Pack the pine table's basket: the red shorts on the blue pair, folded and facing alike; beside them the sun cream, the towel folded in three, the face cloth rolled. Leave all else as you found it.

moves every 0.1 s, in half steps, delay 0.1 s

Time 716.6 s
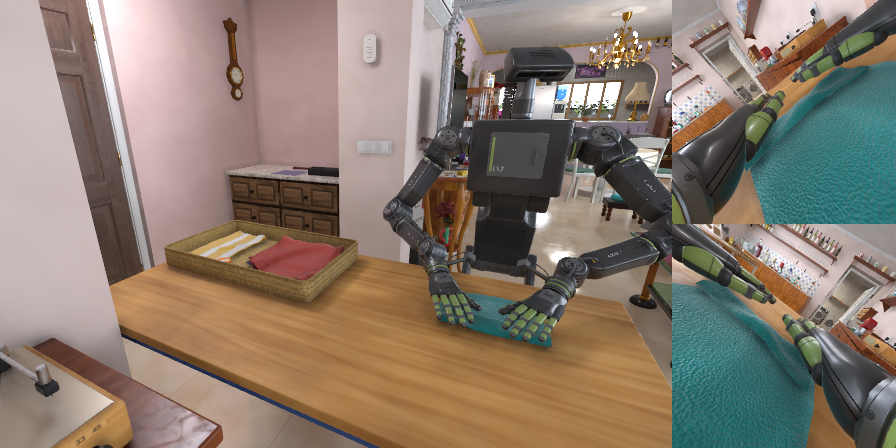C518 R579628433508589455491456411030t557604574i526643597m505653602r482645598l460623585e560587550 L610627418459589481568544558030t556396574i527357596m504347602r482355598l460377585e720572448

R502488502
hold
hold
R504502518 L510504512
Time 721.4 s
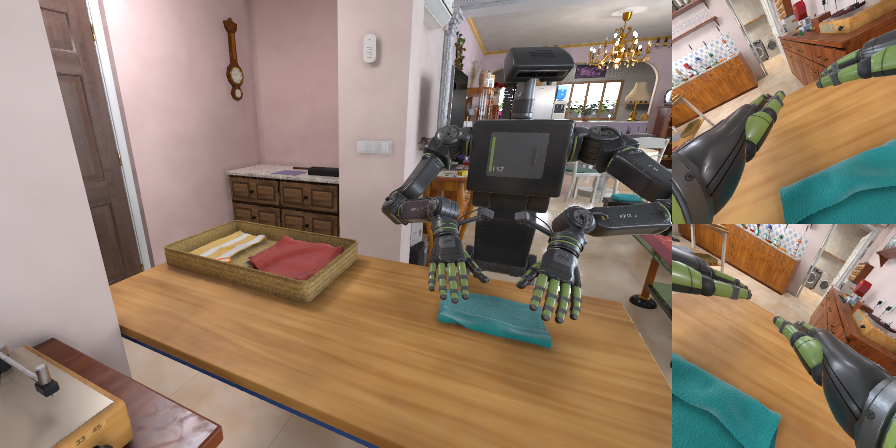C518 R573598419514594469465476410040t572586586i525635606m505647609r483642601l460623585e556576529 L604597404464593492545524586030t556396574i527357596m504347602r482355598l460377585e710554436

Rt440415531i497481512m500472512r504472517l509488512
Rt444442513i499491505m500482506l508487511
Rt468476501i499492504m500488502r501487505
Rt490489497r500493502l502494504
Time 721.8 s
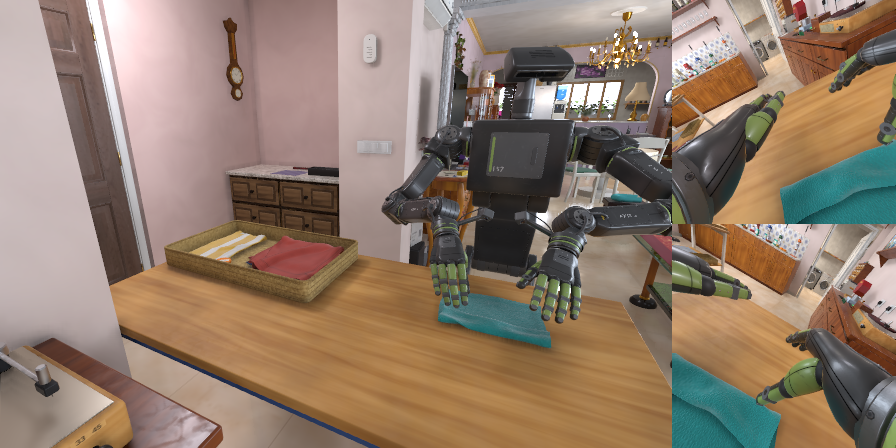C518 R573598419514594469465476410096t522495625i521611622m504613624r487612620l470608600e556576529 L604597404464593492545524586030t556396574i527357596m504347602r482355598l460377585e710554436

Rt496495498r500496501
Lt510507504i499505506m500502503
Rl501500500 Lt522531520i498513514m500510510r501506506l501501502
Lt515561538i496528523m500524518r502514513l503504506
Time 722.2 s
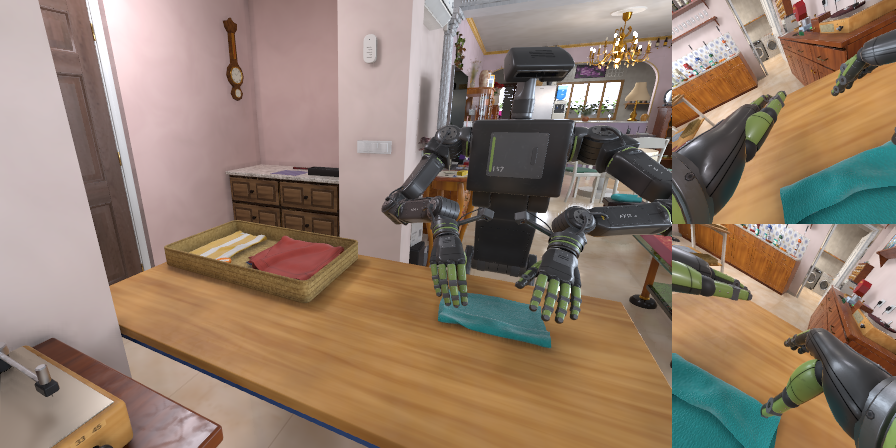C518 R573598419514594469465476410096t516488623i521604625m504607625r487607622l472604602e556576529 L604597404464593492545524586032t561400577i526359600m504348603r482355598l460377585e710554436

Lt481585545i496528520m500538519r504523517l507510511
Lt441586532i497519512m500534513r504526516l509512512
Lt445560513i498513506m500522506l508513511
Lt469530500m500510501r501513506
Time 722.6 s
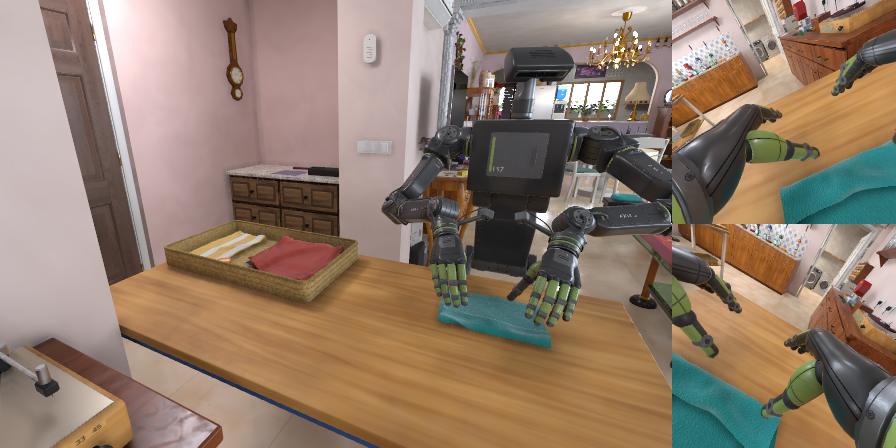C518 R573598419514594469465476410096t515488623i521604625m504607625r487607622l472604602e556576529 L604597404464593492545524586090t538493626i522388622m504388625r487382617l468388597e710554436

Lt490512497r501509503
Lt495504499r500506502l501502501
Rt500502501i500499501m500498501r500499500 Lt495500500i500502501m500501500r500504501l501501501
R502498506t500518502i500488501m500487501r500488500l500492505 L502500504t497489501i500512501m500513500r500513500l501510505
